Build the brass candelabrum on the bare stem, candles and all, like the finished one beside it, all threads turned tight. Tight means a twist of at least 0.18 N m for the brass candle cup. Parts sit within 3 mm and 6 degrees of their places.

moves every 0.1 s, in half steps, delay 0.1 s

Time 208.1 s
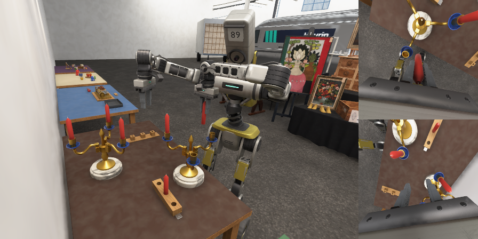C523 R465571464501600500463501407040e472532533 L535580475500600500426500568020e591526429

B502500534
B503500547
R503500497 B504500558
B505500567
B505500572
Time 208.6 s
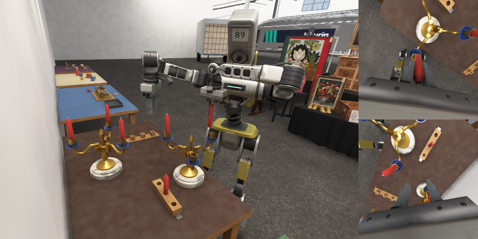C523 R477571443501600500478501402040e472532517 L544580466500600500417500555020e603526429

R501500499 L501500499 B505501574
R501500499499500501500 B505501573
B504500569
B504500563
R497498503 B504500553
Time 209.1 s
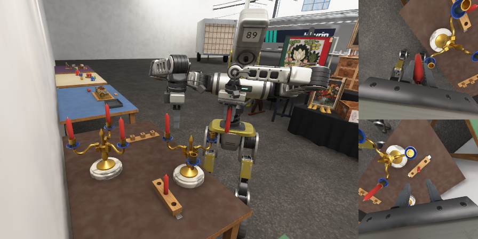C523 R506571411500600500507500400040e481532477 L564580452500600500404500529020e634526435

B503500541
R497500500 B502500528
B501500514
R496500501 L496500501
hold
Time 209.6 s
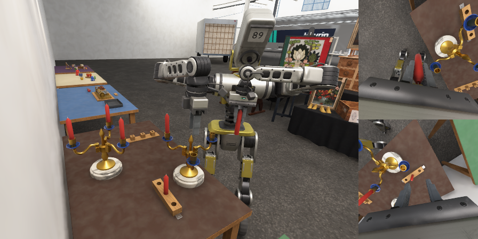C523 R517571403500600500517500401040e486531466 L571580449500600500402500520020e642526438

hold
hold
R493516504 L489498511
R482536510 L475496526
R466558517 L457492542
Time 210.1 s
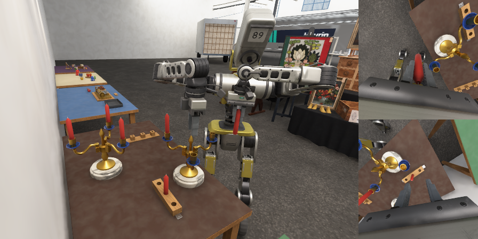C523 R514574404500600500516500401040e483533468 L568580452500600500402500520020e638526438

R459574522 L444490552499500501500
R455584523 L437490559
R454588525 L439490560500500503500e432482523
R452590526 L447496552499500504500
R454590527 L459508542
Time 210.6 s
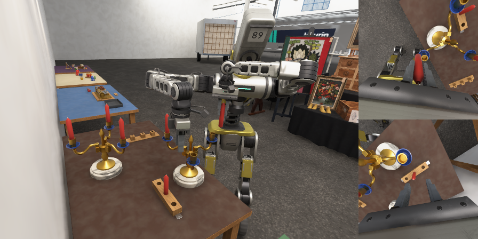C523 R502597411500600500516500401040e473543476 L552578467498600499402499520020e621522444

R454590525 L473530527
R456590522 L483548514
R468588516 L492548506
R480582512 L499534501
R490564507 L501516501
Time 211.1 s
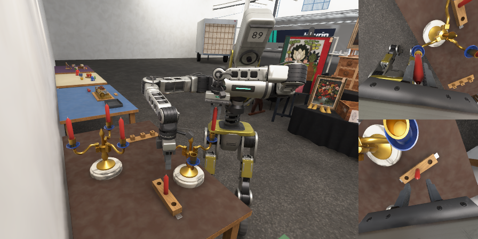C523 R493621416500600500516500401040e468553483 L548587471498600499402498520020e616526444

R497542503e501506496 L500506500
R500520500e503498494
Re501500499
hold
hold
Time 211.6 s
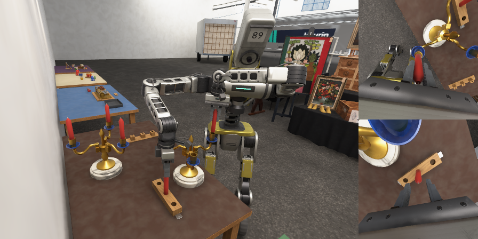C523 R492626416500600500516500401040e469554482 L548588471498600499402498520020e616527444

hold
L500502500
L499506499
L499510499
L499510499
L500510500
L500510500
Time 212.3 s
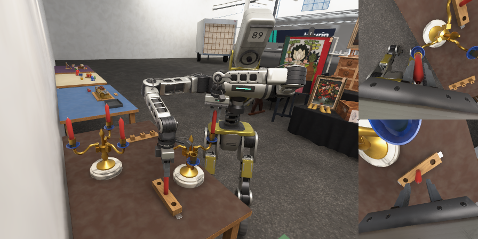C523 R492626416500600500516500401040e469554482 L548590470498600499402498520020e615528443

L500510500e499498501
L500512500
L499510499
L499510499
L499510499
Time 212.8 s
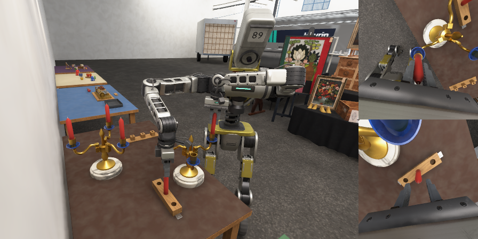C523 R492626416500600500516500401040e469554482 L548593470498600499402498520020e615529443

L499510499499500501500
L499510499
L499510499
L499510499
hold
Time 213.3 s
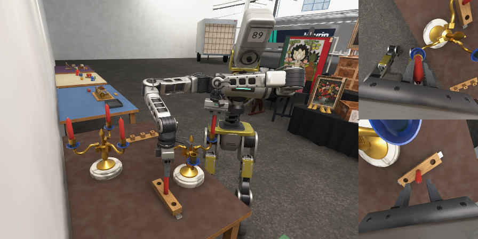C523 R492626416500600500516500401040e469554482 L548596470498600499402498520020e614530443

hold
R499516499
R499532499
R499548499
R499554499
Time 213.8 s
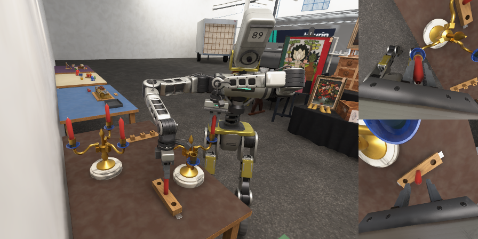C523 R492631416500600500516500401040e469556481 L548596470498600499402498520020e614530443

R500554500
R500550500
R500542500
R499530499
R500516500
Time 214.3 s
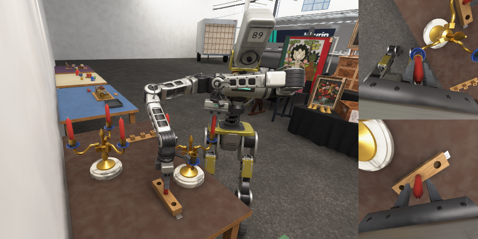C523 R492644416500600500516500401040e471561479 L548596470498600499402498520020e614530443

hold
hold
R499500499500500500477
hold
R500500500
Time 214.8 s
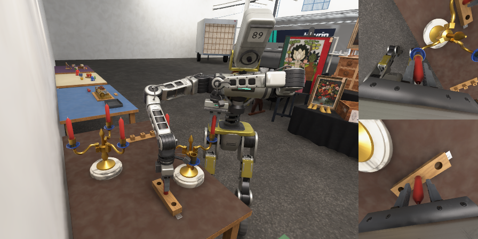C523 R492645416500600500516500401029e471561479 L548596470498600499402498520020e614530443

hold
hold
R499500499500500500496
hold
R500500500
hold
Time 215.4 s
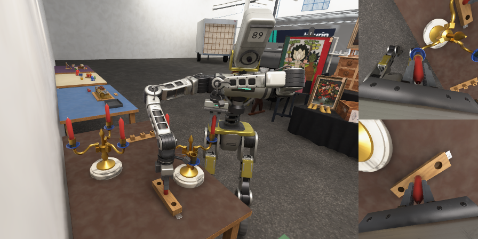C523 R492645416500600500516500401021e471561479 L548596470498600499402498520020e614530443

L500500500500500500500
hold
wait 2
L500500500500500500518
hold
hold
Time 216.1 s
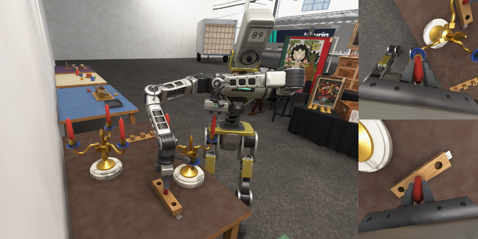C523 R492645416500600500516500401020e471561479 L548596470498600499402498520037e614530443

hold
hold
R500484500 L500486500
R500464500 L499468499
R500442500 L500446500
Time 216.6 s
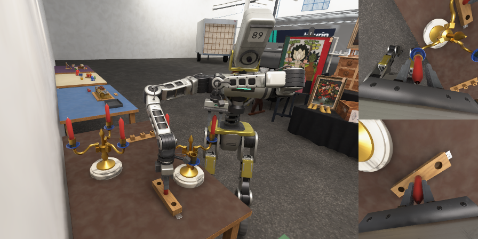C523 R492643416500600500516500401020e470560480 L548594470498600499402498520038e615529443

R500430500 L503430500
R503412500 L515432493
R506400500503500500500 L531446480e540474497
R513392501 L555466464e561484487
R520392503 L574484450e582496479
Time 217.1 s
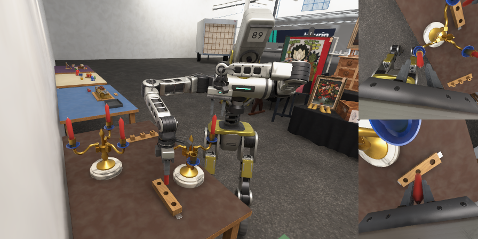C523 R493620416500600501516501401020e468552483 L552578467498600499402498520038e623522443

R534396505503500500500 L586496444
R550404506 L587502442
R564412506 L587504442500500497500
R571416508503500500500e521460476 L587504442e593516496
R569424509 L587504442e592516503
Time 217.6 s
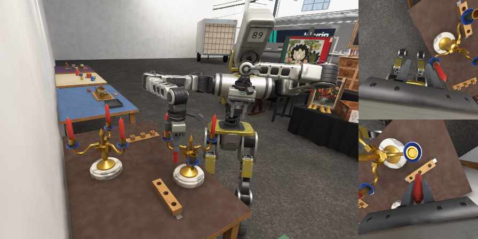C523 R505594418500600502516502401020e472542479 L575577452498600499402498520038e649526438

R565434508 L587504442501500499500e589518509
R552466506 L587504442e585522513
R538500504 L584504442e579520519
R520526503 L581504445500500497500e571518522
R507534501 L574504450e560516522
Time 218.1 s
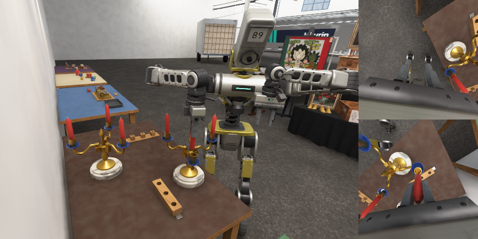C523 R520584419500600503516503401020e476538474 L598578436499600500402499520038e672532442

R500524500 L556502463
R500510500 L538502475
L520500486
hold
L500500500
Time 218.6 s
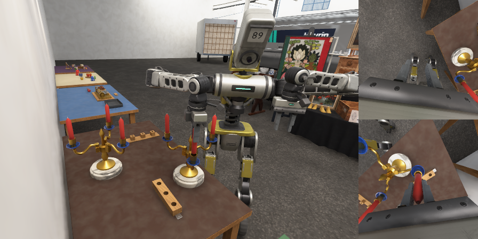C523 R520588419500600503516503401020e475539474 L610579428499600500402499520038e679534445

hold
hold
hold
R500504500
R500508500
R499512501
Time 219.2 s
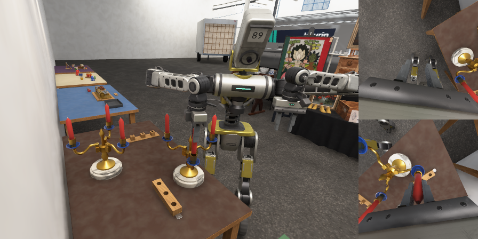C523 R520588419500600503516503401020e475540474 L609579428500600500402500520038e679534445

R499512501
R500510500
R500510500
R501510501
R500510503
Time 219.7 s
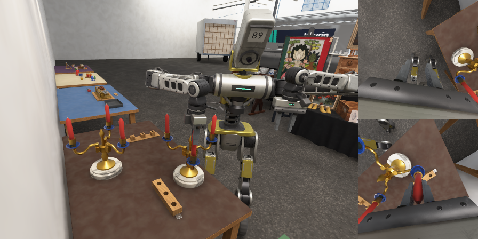C523 R520591419500600503516503401020e475541475 L609579428500600500402500520038e679534445

R499510501
R499510501
R499510501
R499510501501500501500
R499512501
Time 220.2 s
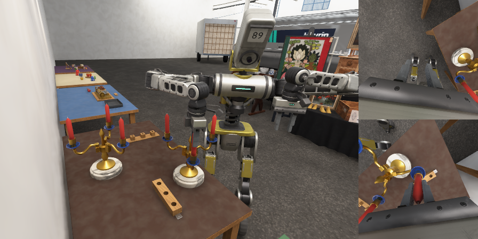C523 R520594420500600502516502401020e475542475 L609579428500600500402500520038e679534445

R499512501
R499508501
hold
hold
R499504501500500500518
hold
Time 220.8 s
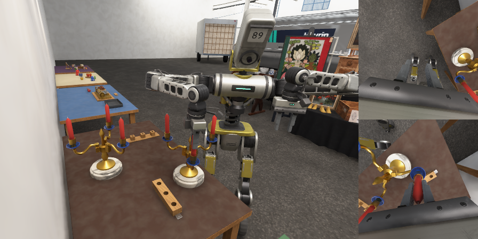C523 R520596420500600503516503401020e474543475 L609579428500600500402500520038e679534445

hold
hold
R503494500
R501480499
R501462499
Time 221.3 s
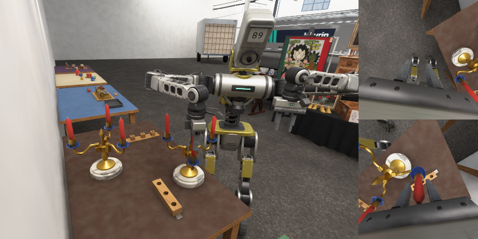C523 R520596420500600503516503401038e475542475 L609579428500600500402500520038e679534445

R501442499
R501428499
R510432504
R524446512500500500522
R543470522
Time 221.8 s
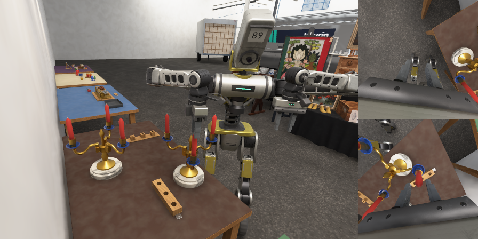C523 R521580420500600502516502401041e477536474 L609579428500600500402500520038e679534445

R561490532
R577502539497500500500e520480486
R583506541e524482481
R580506541
R570506535500500500500
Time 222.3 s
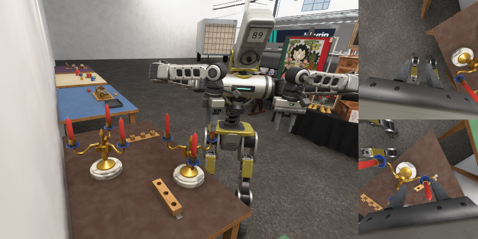C523 R540578430500600501516501401060e482532469 L609579429500600500402500520038e679534445

R551504525
R531504517499500499500
R514502508
hold
hold
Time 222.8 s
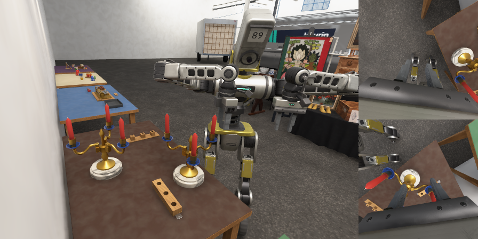C523 R550579435500600500516500401060e486531467 L609579428500600500402500520038e679534445

hold
hold
hold
hold
hold
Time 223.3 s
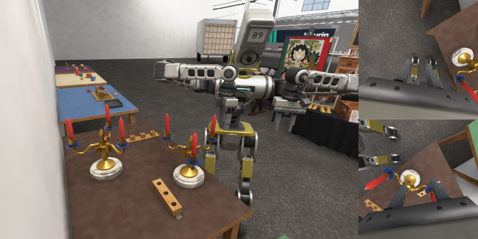C523 R550579435500600500516500401060e486531467 L609579428500600500402500520038e679534445

hold
hold
hold
hold
hold
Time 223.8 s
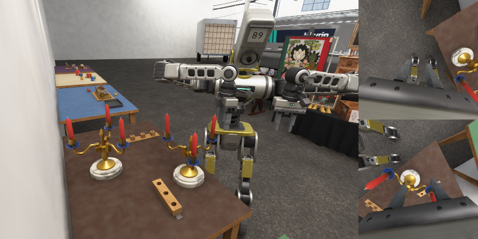C523 R550579435500600500516500401060e486531467 L609579428500600500402500520038e679534445

done
